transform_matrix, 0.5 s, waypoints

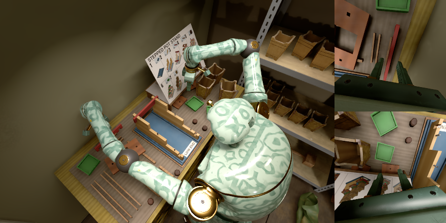R 485 -239 1004, 0 0 -100, -34 94 0, 41. L 716 225 892, 0 1 -100, 100 -1 0, 36. Base. Camera 148 371 1739, 37 -44 -82, -79 -61 -3
right matrix: -0.940 -0.340 -0.002 0.485 -0.340 0.940 0.003 -0.239 0.001 0.003 -1.000 1.004; gripper: 0.041
left matrix: 0.009 1.000 -0.002 0.716 1.000 -0.009 0.005 0.225 0.005 -0.002 -1.000 0.892; gripper: 0.036
base: 0.000 0.000 0.000

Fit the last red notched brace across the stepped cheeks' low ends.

right matrix: -0.940 -0.340 -0.002 0.484 -0.340 0.940 0.003 -0.239 0.001 0.003 -1.000 1.004
left matrix: 0.001 1.000 0.000 0.716 1.000 -0.001 0.005 0.224 0.005 0.000 -1.000 0.840
